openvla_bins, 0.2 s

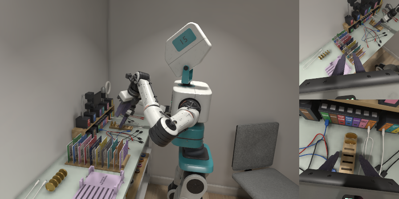R -236 212 1779, -46 83 33, 17 -28 95, 82. L -155 74 1104, -46 65 60, 68 -18 71, 30. Base. Camera 767, 5 -96 -29

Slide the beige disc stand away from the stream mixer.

127 137 131 128 128 128 164 128 128 128 128 128 128 60 128 128 128
